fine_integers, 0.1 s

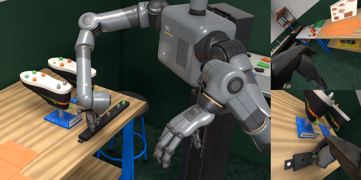R 407 -179 32, 1 0 -100, -16 -99 -1, 12, tips 17 30 124, 24 57 125, 6 60 125, -13 40 67. L 412 472 382, 0 0 -100, -100 0 0, 96, tips 17 13 122, 29 -106 123, 6 -107 125, -18 -107 121. Base. Camera 879 1078 978, -42 -77 -49, -89 45 5
40690,-17910,3238,-31274,2500,-196,1214,1664,2968,12381,2436,5684,12510,560,5981,12470,-1312,4039,6653,41171,47242,38212,-22217,22211,-15,9600,1685,1263,12196,2906,-10597,12349,560,-10690,12459,-1799,-10702,12099,0,0,0

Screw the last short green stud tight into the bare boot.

40695,-17871,2727,-31299,2488,-123,0,1766,4083,12134,2438,5455,12356,560,5466,12322,-1312,4039,6453,41294,47232,38208,-22219,22212,-1,9600,1685,1263,12196,2906,-10597,12349,560,-10690,12459,-1799,-10703,12099,4,0,4
